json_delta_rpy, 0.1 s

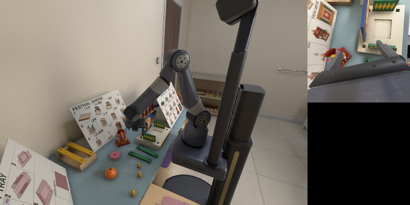R 397 132 123, 20 -58 -79, -93 -36 3, 101. Base. Camera -4 801 632, 37 -84 -39, -91 -42 3

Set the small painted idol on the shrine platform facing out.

{"arm": {"position": {"x": 7.9, "y": 2.6, "z": 2.3}, "rotation": {"roll": 2.6, "pitch": 0.9, "yaw": 2.5}}}
